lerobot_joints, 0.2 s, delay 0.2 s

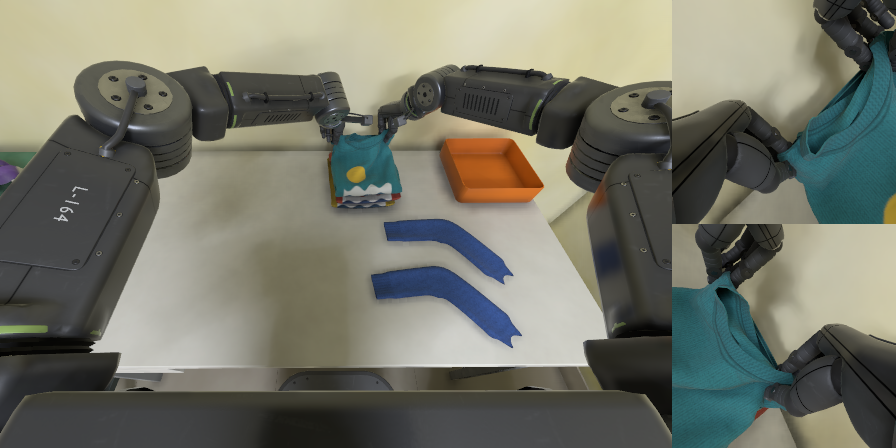R joints 99 26 -115 63 104 -33 0, 703 -132 904, 9 1 -100, 83 55 8, 1, tips 16 31 104, 18 46 107, 3 44 107, -11 38 102, -23 40 92. L joints 100 5 -117 62 71 -49 68, 691 -5 903, 9 0 -100, -99 7 -9, 0, tips 9 -34 103, 19 -42 106, 3 -42 107, -11 -38 102, -23 -40 92. Torso joints 651. Base. Head 0 54. Camera 128 -1 1311, 58 0 -81, 0 -100 0
{"right_j1.pos": 98.6, "right_j2.pos": 26.5, "right_j3.pos": -115.2, "right_j4.pos": 62.7, "right_j5.pos": 104.5, "right_j6.pos": -33.4, "right_j7.pos": -0.1, "right_grip.pos": 2, "right_thumb_x.pos": 16.0, "right_thumb_y.pos": 31.1, "right_thumb_z.pos": 104.1, "right_index_x.pos": 18.1, "right_index_y.pos": 46.2, "right_index_z.pos": 106.7, "right_middle_x.pos": 3.1, "right_middle_y.pos": 44.2, "right_middle_z.pos": 107.5, "right_ring_x.pos": -10.7, "right_ring_y.pos": 38.4, "right_ring_z.pos": 102.4, "right_little_x.pos": -23.3, "right_little_y.pos": 40.1, "right_little_z.pos": 91.6, "left_j1.pos": 99.7, "left_j2.pos": 5.4, "left_j3.pos": -117.1, "left_j4.pos": 61.6, "left_j5.pos": 70.8, "left_j6.pos": -48.6, "left_j7.pos": 67.5, "left_grip.pos": 0, "left_thumb_x.pos": 9.1, "left_thumb_y.pos": -33.6, "left_thumb_z.pos": 103.1, "left_index_x.pos": 19.1, "left_index_y.pos": -42.1, "left_index_z.pos": 105.6, "left_middle_x.pos": 2.6, "left_middle_y.pos": -42.0, "left_middle_z.pos": 107.4, "left_ring_x.pos": -10.5, "left_ring_y.pos": -38.2, "left_ring_z.pos": 102.0, "left_little_x.pos": -23.2, "left_little_y.pos": -39.7, "left_little_z.pos": 91.9, "t1.pos": 651.2, "forward.pos": 0.0, "left.pos": 0.0, "turn_left.pos": 0.0, "pan.pos": -0.1, "tilt.pos": 54.3}

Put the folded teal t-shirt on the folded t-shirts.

{"right_j1.pos": 94.6, "right_j2.pos": 24.7, "right_j3.pos": -114.6, "right_j4.pos": 58.9, "right_j5.pos": 103.3, "right_j6.pos": -30.3, "right_j7.pos": -1.3, "right_grip.pos": 0, "right_thumb_x.pos": 19.0, "right_thumb_y.pos": 69.4, "right_thumb_z.pos": 80.0, "right_index_x.pos": 15.2, "right_index_y.pos": 19.3, "right_index_z.pos": 92.4, "right_middle_x.pos": 4.6, "right_middle_y.pos": 27.5, "right_middle_z.pos": 97.6, "right_ring_x.pos": -10.3, "right_ring_y.pos": 38.7, "right_ring_z.pos": 101.9, "right_little_x.pos": -23.4, "right_little_y.pos": 39.9, "right_little_z.pos": 91.5, "left_j1.pos": 96.0, "left_j2.pos": 3.9, "left_j3.pos": -118.0, "left_j4.pos": 57.7, "left_j5.pos": 67.4, "left_j6.pos": -45.6, "left_j7.pos": 68.6, "left_grip.pos": 0, "left_thumb_x.pos": 18.4, "left_thumb_y.pos": -68.1, "left_thumb_z.pos": 80.8, "left_index_x.pos": 14.0, "left_index_y.pos": -17.8, "left_index_z.pos": 91.7, "left_middle_x.pos": 5.4, "left_middle_y.pos": -26.7, "left_middle_z.pos": 97.3, "left_ring_x.pos": -10.4, "left_ring_y.pos": -38.9, "left_ring_z.pos": 102.1, "left_little_x.pos": -23.4, "left_little_y.pos": -40.4, "left_little_z.pos": 91.9, "t1.pos": 651.3, "forward.pos": -0.1, "left.pos": 0.2, "turn_left.pos": 0.0, "pan.pos": -0.1, "tilt.pos": 54.3}
